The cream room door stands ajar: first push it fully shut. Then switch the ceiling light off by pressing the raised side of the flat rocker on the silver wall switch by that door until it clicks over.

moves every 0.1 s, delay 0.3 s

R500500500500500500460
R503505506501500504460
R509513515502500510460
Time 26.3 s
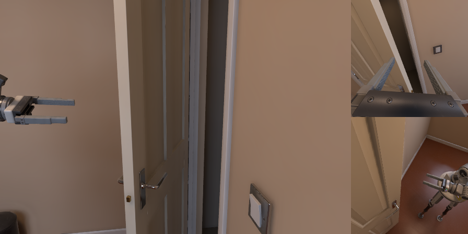C513 R427535414598507516513535407080e289561378

R515521525502501515460
R517526532502501517460e519475528
R517528537503501517470e524476530
R517528538503500516500e527476529
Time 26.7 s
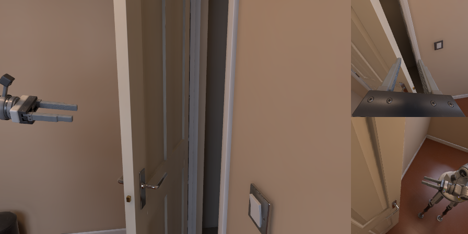C513 R430540420597518516508538408030e292554383

R518529538503500517500e528475528
R518529538503500517500e532476528
R518528538503500517500e533476526
R519529537503500517500e537478526
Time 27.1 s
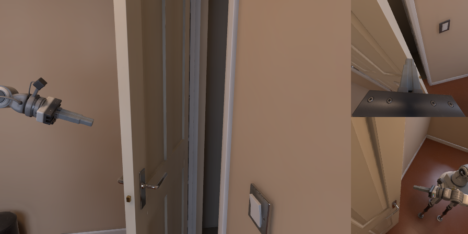C513 R437551435590540515497542409000e302545395

R518527533503500516500
R517523528503500516500
R513517521503500514500
R510512514502500511500
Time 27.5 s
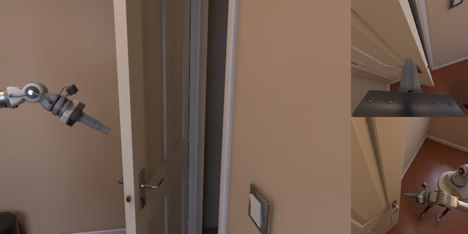C513 R445563450579559516486543411000e317537406

R506508508501500506500
hold
R500501501
hold
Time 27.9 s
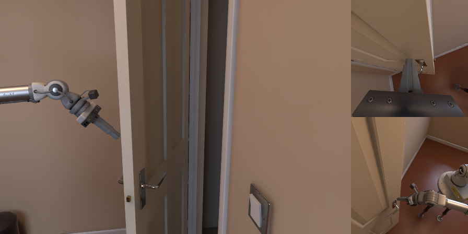C513 R449568456569570517479543412000e327531411

hold
R511500496e508498503
R522500493e516496506
R525500493e519495507
R519500495e516495505
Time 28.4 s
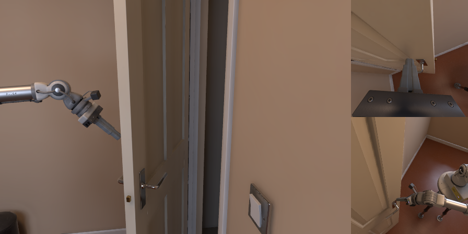C513 R449569457569570518479543412000e329530411

R519500495501500500500e514495504
R524501492502501499500e517495505
R531501490503502499500e521493505
R533502489503501499500e525494506
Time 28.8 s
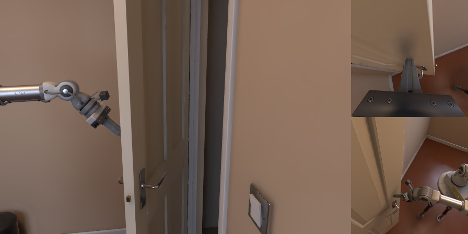C513 R458569454569571518479543412000e335528413

R537500490503501499500
R542501488503502498500
R547502488504502498500e539496506
R549502489504502499500e542497505
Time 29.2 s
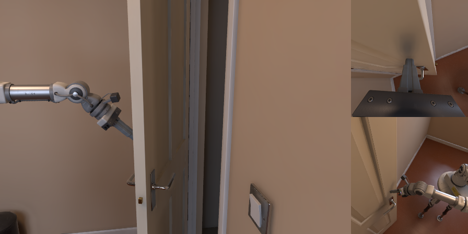C513 R470569451570569520478547414000e345526416

R549502491504501499500e544498503
R549501493504501498500e544500502
R548501495504502498500e543503501
R545500497504502498500e541503499
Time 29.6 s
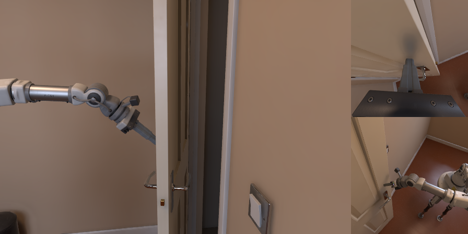C513 R489570447571567521477551417000e362524418

R541501499504501499500e538506498
R538500501504501499500
R534501502504501499500
R530500502
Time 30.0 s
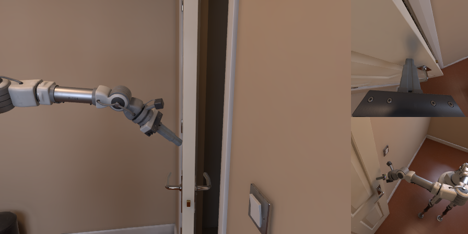C513 R508570445573564523476556421000e379526418

R526499502502500499500
R522500502502500499500
R520500502502500499500
R517500502502500499500
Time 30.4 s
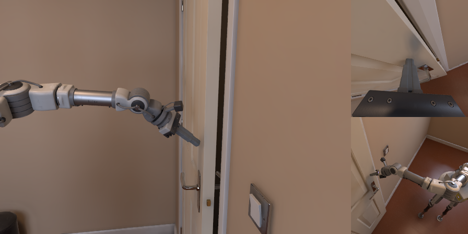C513 R522570446574563525475560423000e392528416

R515500502
R513500502502501500500
R512500502e512507497
R516500502e514508496
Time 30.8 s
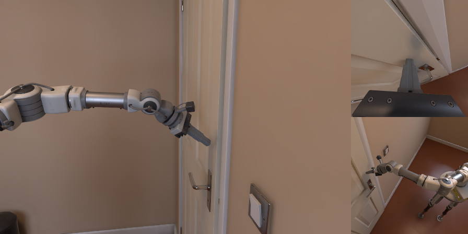C513 R530570446575561526476562425000e399530414

R520500503501500498500e516507495
R521500503e517509495
R521500503e517509495
R520500503e516506494
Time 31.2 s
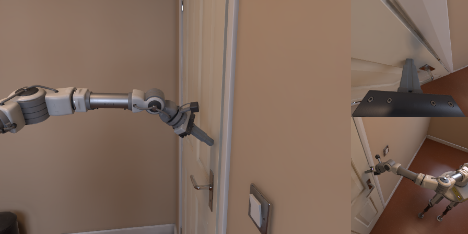C513 R532570447574562527475562426000e402532413

Re512504496
hold
R514500502501501498500
hold
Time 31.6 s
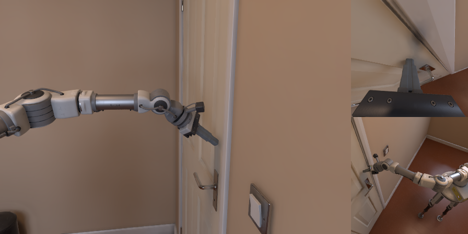C513 R535570447574562527475562426000e406533412

hold
R499501495502503499500
R484502485502507500500
R473504469502509501500e465489511
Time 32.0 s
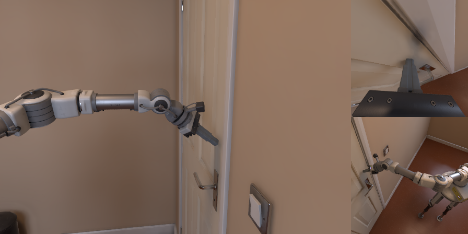C513 R535570447574562527475562426000e406533412

R470503460502509502500e466486508
R480508451502509503500e477486503
R489508447502509503500e488489500
R494508446502510503500
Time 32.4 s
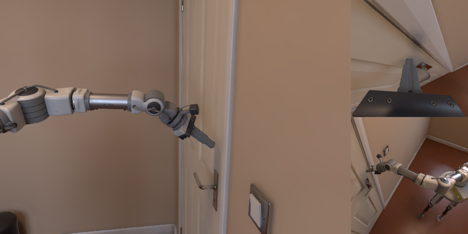C513 R528571439575562522468564430000e394529415

R499508446502510503500
R503509445502510504500
R505507445502510504500
R507507446501509503500e517498493
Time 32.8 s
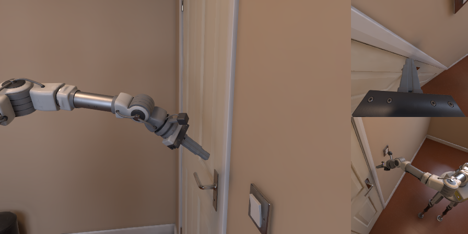C513 R524574418575564514457565437000e392524414

R509506447501509503500
R512506448502509503500
R513505448502509503500
R512504454502508503500e524501488
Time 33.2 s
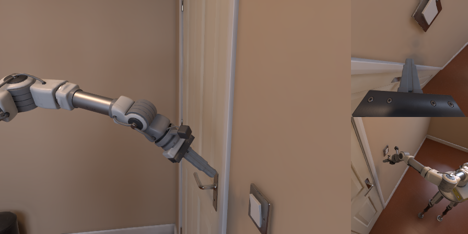C513 R527577396574567506446564445000e399522411

R511503462501507503500
R509502471501506502500
R507500480501504501500
R503500490
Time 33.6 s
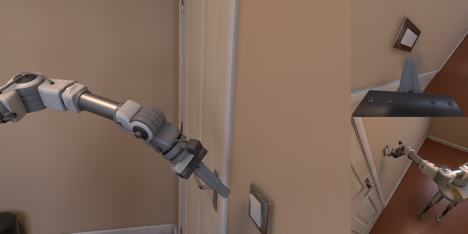C513 R532579376571571500437563454000e409522406

R501500497
hold
hold
R508500501
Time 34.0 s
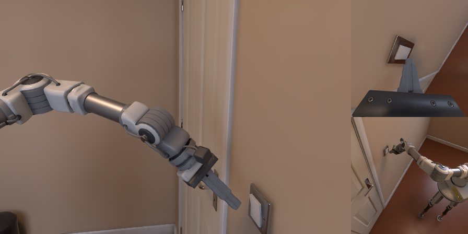C513 R534580369570572497434562458000e412521404

R515500502
R517501502
R514500502
R511500502
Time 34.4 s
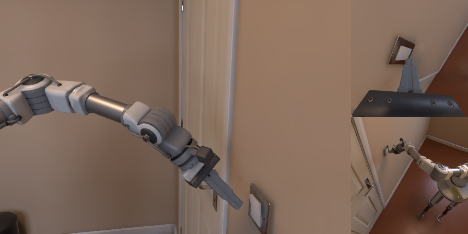C513 R537580369570572497434562458000e414523403

R508500502
R505500501
hold
hold
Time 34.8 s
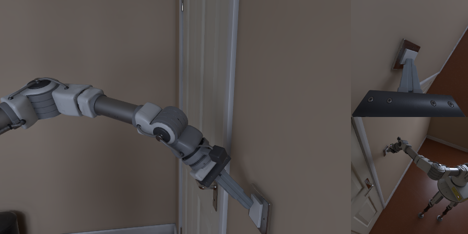C513 R542580370570572497434562458000e418524401

R491492498
R479484497500500499540e482487507
R467476495500500499540e472481510
R462473495500500500540
R464474495500500501540
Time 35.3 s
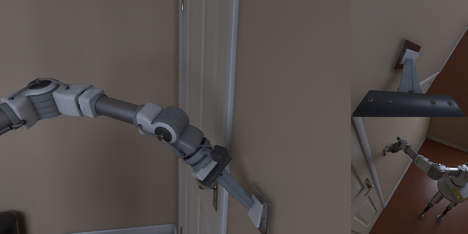C513 R540578370570572497434562458000e414522402

R468478495500500501540
R475483496500501500531
R483488498
R491494499
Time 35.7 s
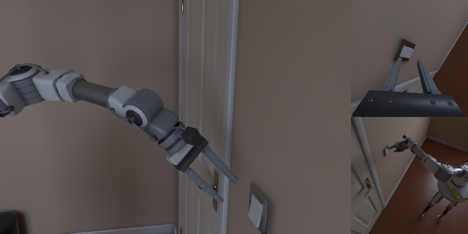C513 R525567368570571497435563458056e402512405

hold
hold
hold
hold
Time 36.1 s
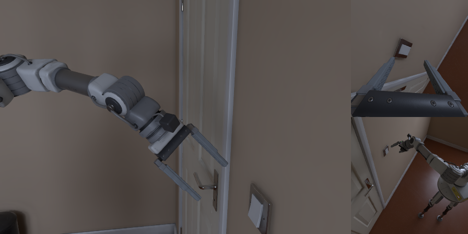C513 R519563367570571497434563458080e397510405

hold
hold
hold
hold
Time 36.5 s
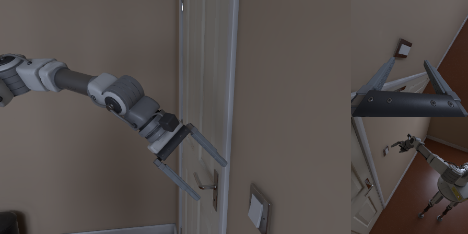C513 R519563367570571497434563458080e397510405

hold
hold
hold
hold
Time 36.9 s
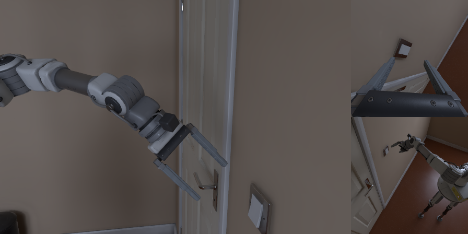C513 R519563367570571497434563458080e397510405

done
